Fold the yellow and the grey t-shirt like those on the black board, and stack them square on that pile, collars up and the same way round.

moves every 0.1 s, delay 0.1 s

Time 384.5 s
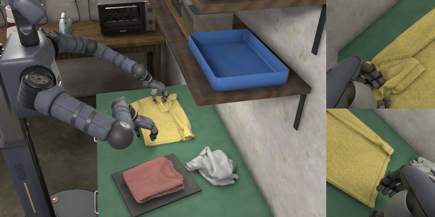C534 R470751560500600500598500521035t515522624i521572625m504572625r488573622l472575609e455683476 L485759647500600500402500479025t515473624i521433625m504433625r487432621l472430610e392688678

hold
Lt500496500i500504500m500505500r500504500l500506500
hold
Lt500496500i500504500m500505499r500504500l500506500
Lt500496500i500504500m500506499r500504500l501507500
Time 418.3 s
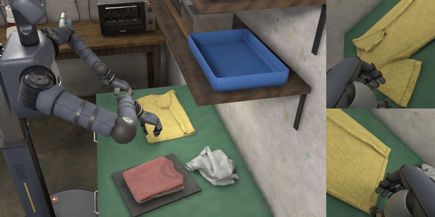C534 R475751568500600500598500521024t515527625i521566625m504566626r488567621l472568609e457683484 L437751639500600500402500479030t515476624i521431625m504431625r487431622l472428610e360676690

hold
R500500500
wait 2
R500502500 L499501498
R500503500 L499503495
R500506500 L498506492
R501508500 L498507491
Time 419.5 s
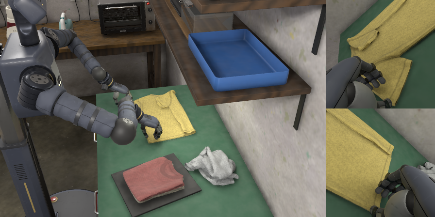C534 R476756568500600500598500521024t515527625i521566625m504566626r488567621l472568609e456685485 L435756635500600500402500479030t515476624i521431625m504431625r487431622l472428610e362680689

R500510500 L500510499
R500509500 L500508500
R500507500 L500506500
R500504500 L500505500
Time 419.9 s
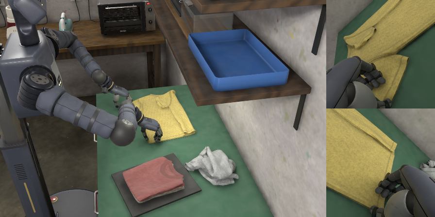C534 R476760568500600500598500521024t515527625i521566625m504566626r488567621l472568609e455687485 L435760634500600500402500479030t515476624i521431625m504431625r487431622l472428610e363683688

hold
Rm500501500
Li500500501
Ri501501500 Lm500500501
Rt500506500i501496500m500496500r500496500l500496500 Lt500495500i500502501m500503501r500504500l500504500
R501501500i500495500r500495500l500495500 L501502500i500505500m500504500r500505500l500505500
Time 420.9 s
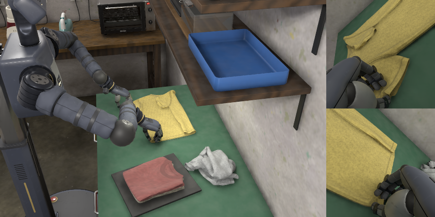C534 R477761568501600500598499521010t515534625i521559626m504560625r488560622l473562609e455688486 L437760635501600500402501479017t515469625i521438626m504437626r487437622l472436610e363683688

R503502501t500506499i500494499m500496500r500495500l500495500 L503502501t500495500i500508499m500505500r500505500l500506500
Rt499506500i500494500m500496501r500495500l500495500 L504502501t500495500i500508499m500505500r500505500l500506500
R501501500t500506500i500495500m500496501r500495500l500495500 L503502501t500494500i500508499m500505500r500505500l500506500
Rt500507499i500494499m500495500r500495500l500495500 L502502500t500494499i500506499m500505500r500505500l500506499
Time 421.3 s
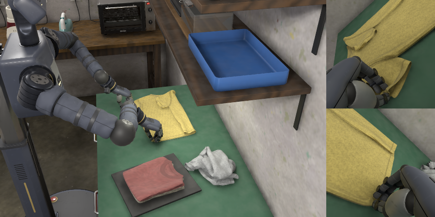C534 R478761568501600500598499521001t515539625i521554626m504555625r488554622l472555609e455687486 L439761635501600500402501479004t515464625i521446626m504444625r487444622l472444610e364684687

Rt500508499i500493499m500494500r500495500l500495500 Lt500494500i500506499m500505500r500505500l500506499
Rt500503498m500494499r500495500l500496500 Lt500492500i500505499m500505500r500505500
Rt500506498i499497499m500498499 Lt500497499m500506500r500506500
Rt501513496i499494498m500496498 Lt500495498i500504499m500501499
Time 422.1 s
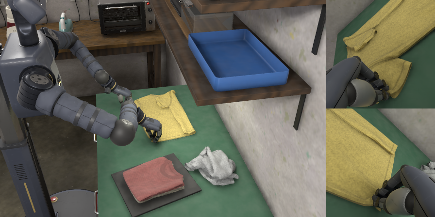C534 R478761568500600500598500521000t514542625i521549625m504552626r488547622l472549609e455687486 L439760635501600500402501479000t515460626i522449626m503450626r487453622l472451609e364684687

R500502500 Lt502475491i497514494
hold
hold
hold
hold
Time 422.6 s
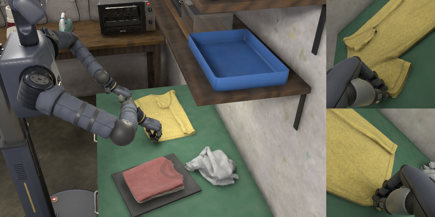C534 R478761568500600500598500521000t514542625i521549625m504552626r488547622l472549609e455687486 L439760635501600500402501479000t514459626i519448626m504449626r487453622l472451609e364684687

hold
R500500500 L500499501
R500499500 L500494501
R501496500t503520492 L501489501
R501493500 L502484500e503491502
R500492499 L503483500
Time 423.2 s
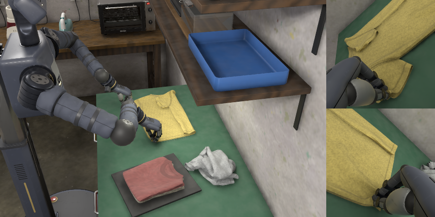C534 R478760568500600500598500521000t514543625i521549625m504552626r488547622l472549609e455687486 L439758635500600500402500479000t514459626i519448626m504449626r487453622l472451609e364683688

R500493499 L503484500
R501494500 L504485501
R501494501 L505485502
R501494501e503494500 L507485502
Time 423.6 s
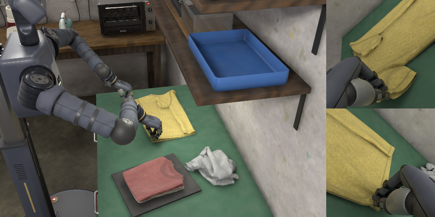C534 R478757568500600500598500521000t514543625i521549625m504552626r488547622l472549609e456686485 L440751635500600500402500479000t514459626i519448626m504449626r487453622l472451609e365679689

R502494500 L508485502
R502495500 L510485502
R502496500 L510486502
R503496501 L511487502
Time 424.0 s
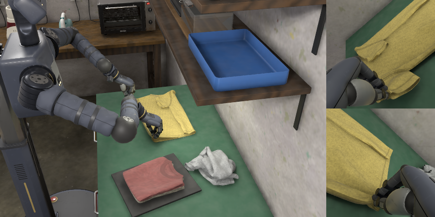C534 R479754569500600500598500521000t514543625i521549625m504552626r488547622l472549609e457684485 L444744637500600500402500479000t514459626i519448626m504449626r487453622l472451609e366677690

R504495501 L512488503
R503496501 L513489503
R503497501 L513491503
R504497501 L513492503
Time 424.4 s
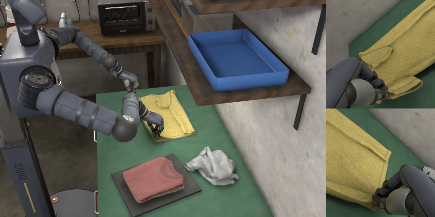C534 R480752569500600500598500521000t514543625i521549625m504552626r488547622l472549609e457683485 L449739638500600500402500479000t514459626i519448626m504449626r487453622l472451609e368676690

R504497501 L513492503
R503497501 L513492503
R504497501 L513494503
R505498501 L514494504
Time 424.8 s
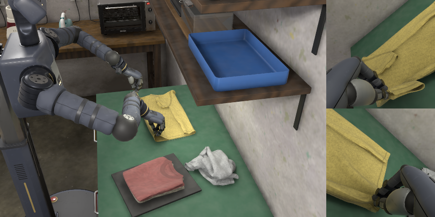C534 R482751570500600500598500521000t514543625i521549625m504552626r488547622l472549609e458682486 L455735639500600500402500479000t514459626i519448626m504449626r487453622l472451609e372676689

R505498501 L515494504
R505498501 L516495504e511497498
R505499501 L516495503
R504499500 L515496503
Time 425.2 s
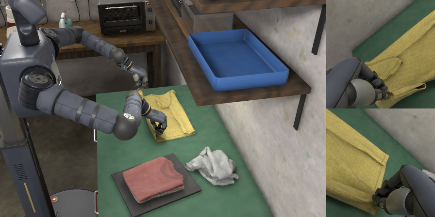C534 R484750570500600500598500521000t514543625i521549625m504552626r488547622l472549609e458681486 L462733641500600500402500479000t514459626i519448626m504449626r487453622l472451609e376676688

R503499500 L513498503
R503499500 L510498502
R503500501 L506499501
L503500501
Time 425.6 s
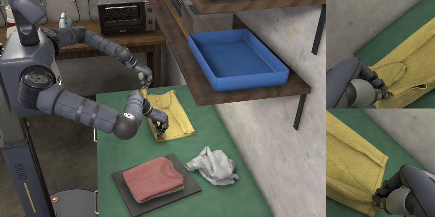C534 R486750570500600500598500521000t514543625i521549625m504552626r488547622l472549609e458681486 L467732642500600500402500479000t514459626i519448626m504449626r487453622l472451609e379676687

hold
hold
hold
hold
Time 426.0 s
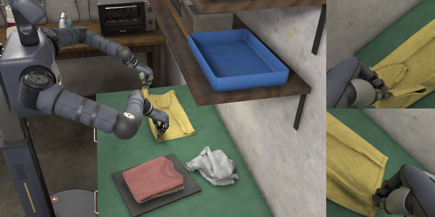C534 R486750570500600500598500521000t514543625i521550625m504552626r488547622l472549609e458681487 L468732643500600500402500479000t514459626i519448626m504449626r487453622l472451609e380676687

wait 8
R501500500 L503500500
R502500500 L507501501
R503500501 L511502503
R505500501 L513503504
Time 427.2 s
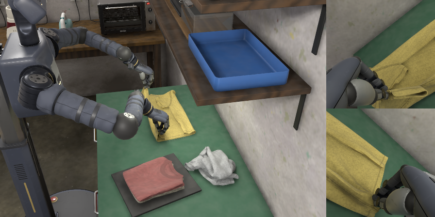C534 R487750570500600500598500521000t514543625i521550625m504552626r488547622l472549609e458681487 L469732643500600500402500479000t514459626i519448626m504449626r487453622l472451609e381677687

R505501501 L514504503
R505501501 L513505503
R504501501 L513505503
R504501500 L513505503
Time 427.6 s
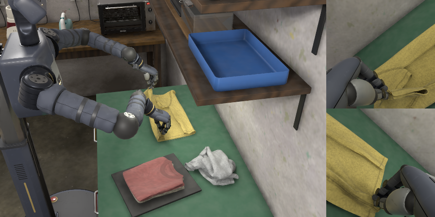C534 R489750571500600500598500521000t514543625i521550625m504552626r488547622l472549609e458681487 L475734645500600500402500479000t514459626i519448626m504449626r487453622l472451609e384678685

R504502500 L512505503
R504502501 L512506502
R503502501 L512507502
R503502500e501498502 L511507503
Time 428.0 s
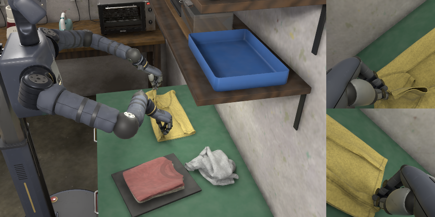C534 R491751571500600500598500521000t514543625i521550625m504552626r488547622l472549609e458681488 L481736646500600500402500479000t514459626i519448626m504449626r487453622l472451609e388680683

R503502500e501498502 L511507503
R503502501e501499502 L511508503
R503503501 L510509502
R503504501 L510510502
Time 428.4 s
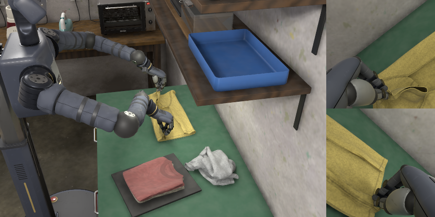C534 R492752572500600500598500521000t514543625i521550625m504552626r488547622l472549609e459681489 L486740647500600500402500479000t514459626i519448626m504449626r487453622l472451609e391682681

R503504501 L510511502
R503504500 L509511502
R503504500 L508511502
R502504500 L508512502
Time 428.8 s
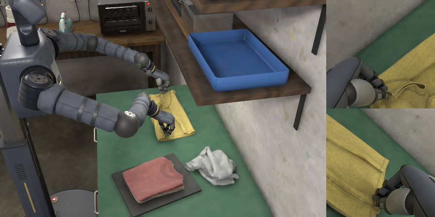C534 R494754572500600500598500521000t514543625i521550625m504552626r488547622l472549609e458682490 L490745648500600500402500479000t514459626i519448626m504449626r487453622l472451609e394684679

R502504500 L508512502
R502504500 L507512501
R502504500 L507512502
R502504501 L506512502e507503494
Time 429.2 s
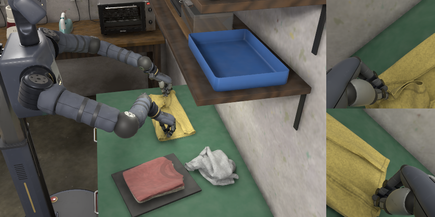C534 R495756572500600500598500521000t514543625i521550625m504552626r488547622l472549609e458682490 L494750649500600500402500479000t514459626i519448626m504449626r487453622l472451609e397686676

R502504501 L505511501e506501495
R501503500 L505509501
R501502500 L504507501
R501501500 L502505501
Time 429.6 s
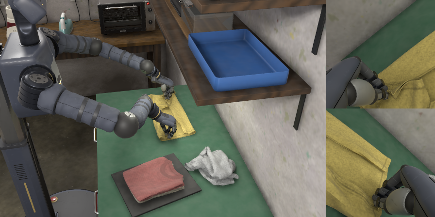C534 R495757572500600500598500521000t514543625i521550625m504552626r488547622l472549609e458683491 L496755650500600500402500479000t514459626i519448626m504449626r487453622l472451609e399687674

hold
R500500500
hold
hold
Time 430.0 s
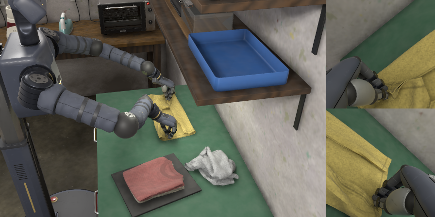C534 R496758572500600500598500521000t514543625i521550625m504552626r488547622l472549609e458683491 L497756650500600500402500479000t514459626i519448626m504449626r487453622l472451609e400688673

hold
hold
L500500500
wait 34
R501500500
R502501501 L501501500
R502501501
R503501501 L501501500
R504501501 L502502500
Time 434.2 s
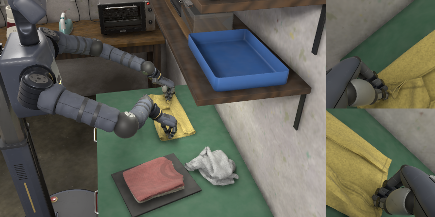C534 R496758573500600500598500521000t514543625i521550625m504552626r488547622l472549609e458683492 L497757650500600500402500479000t514459626i519448626m504449626r487453622l472451609e400688673

R504501501
R503501501 L501501500
R503500501 L501501500
L501501500
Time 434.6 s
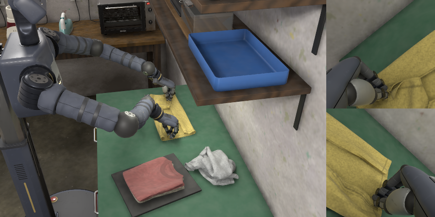C534 R498759573500600500598500521000t514543625i521550625m504552626r488547622l472549609e458684493 L498757650500600500402500479000t514458626i519446627m504450626r487453622l472451609e400688672

R501500500
hold
hold
R501500500t503519493m500494497r500501500 L501500500t503478492m500507497r500499500
R502500500t502510496i499498499m500499498r499506501l499505501 L502500501t502487495i502509496m500501498r500494500l499495501
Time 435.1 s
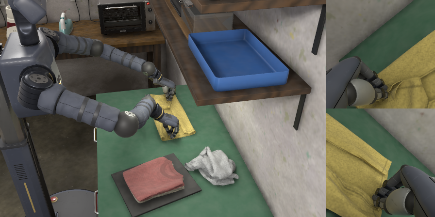C534 R499759573500600500598500521000t514543625i521550625m504552626r488547622l472549609e458684493 L498757650500600500402500479000t514458626i519446627m504450626r487453622l472451609e401689672

R503500501t501493499i500510500m500510499r499517502l499514501 L503500501t501505499i502495500m500489500r499485501l498487502
R503500501t501482499i501518500m500517500r500518500l500520500 L503500501t501513499i502486500m500482500r500479500l500481501
R503500501t501480500i500515500m500515500 L503500501t500519499i500484499m500483500
R503500500i500512500m500510500r501507498l501508499 L504500500m500489500r501490499l501493499
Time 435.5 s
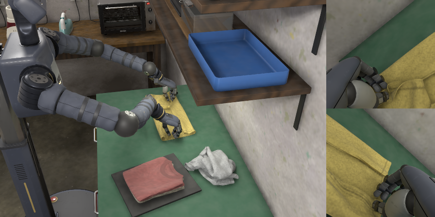C534 R500759574500600500598500521015t515534624i522562626m504564625r487563622l471565610e458684494 L499758651500600500402500479012t515465625i521438626m504437626r487436622l471435610e401689671

R503499500i499505500m500503500r500506499l501505500 L504499500i500495499l501495499
R503499501t500498500l501503500 L503499500t500503500i500499500
R503500501 L503500501
R503500501 L503501501
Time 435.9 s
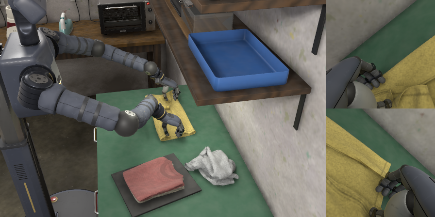C534 R501759574500600500598500521031t515524624i521570626m504570625r487570621l473572610e458684494 L501757651500600500402500479032t515477624i521430625m504430626r488430621l472429609e403689671

R503500501 L504500501l500499500
R504500501 L505500501
R506500500 L506500501
R506499500 L506500501
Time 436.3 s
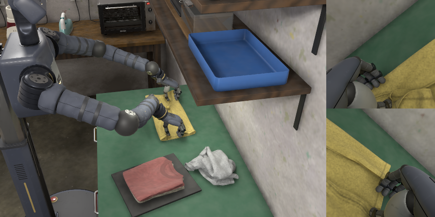C534 R503759574500600500598500521031t515523624i521570626m504570625r487570621l473572609e458684495 L503758651500600500402500479032t515477624i521430626m504430626r488430621l472428609e404689669

R506499501 L507499501
R507500502 L508499501
R507500502 L508500502
R506500502 L507500501
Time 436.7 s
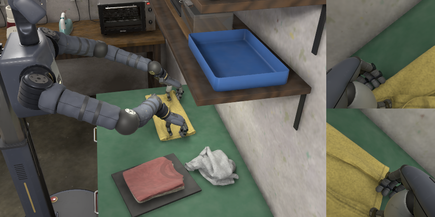C534 R506759575500600500598500521031t515523624i521570626m504570625r487570621l473572609e458684496 L506757652500600500402500479032t515477624i521430626m504430626r488430621l472427609e406689667

R506500501 L506500501
R505498500 L505498502
R503489500e504491499 L503490501
R500480499e505486494 L500480499
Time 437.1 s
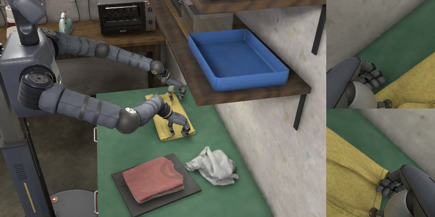C534 R508758575500600500598500521031t515523624i521570626m504570625r487570621l473572609e458683498 L509757653500600500402500479032t515477624i521430626m504430626r488430621l472427609e409688666

R494471490e504484482 L495470495
R488465481e502482471 L489463490
R483466472e500481465 L482464483
R480472470 L479471480
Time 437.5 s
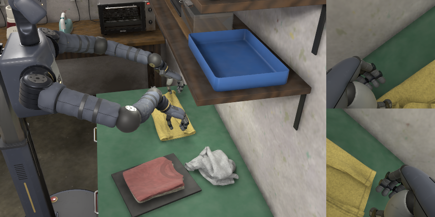C534 R505745570501600500598499521031t515523624i521570626m504570625r487570621l473572609e460676491 L506743650501600500402501479032t515477624i521430626m504430626r488430621l472427609e406684670

R487484480 L485485487
R496495494 L495495496
R500501501 L501501501500500501500
hold
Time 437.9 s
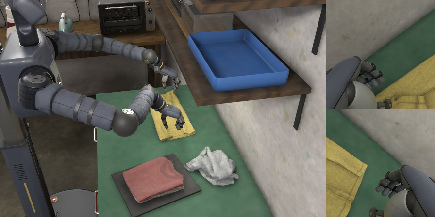C534 R501739563501600500598499521031t515523624i521570626m504570625r487570621l473572609e459672480 L501737645501600500402501479032t515477624i521430626m504430626r488430621l472427609e403682674

hold
hold
R499499499 L499499498
R500500499 L499499498
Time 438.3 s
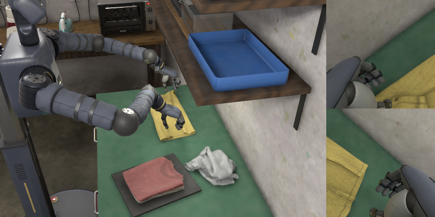C534 R501739563500600500598500521031t515523624i521570626m504570625r487570621l473572609e459672480 L501737645500600500402500479032t515477624i521430626m504430626r488430621l472427609e404682674

hold
hold
hold
R502500506t500502500i500499500m500499500r500495500l500495500 L498500505t500495500i500506500m500506500r500505500l500505500
R506500514t500506499i500496499m500498499 L497500510
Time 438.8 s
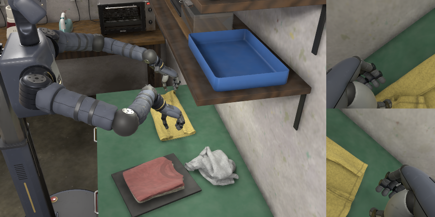C534 R501739563500600500598500521031t515523624i521570626m504570625r487570621l473572609e459672480 L501737644500600500402500479032t515477624i521430626m504430626r488430621l472427609e403682674

R509500522t500503500i500496500m500496500r500498500l500498500 L496501515t500495500i500506500m500506500l500505500
R511501526t500503500i500498500m500499500r500498500l500499500 L494502518t500496500i500505500m500505500r500505500l500505500e492495508
R511502527t501508498i500496499m500498499 L494503519t500496500l500505500
R511503526t500501500i500499500m500499500 L494502518t500496500
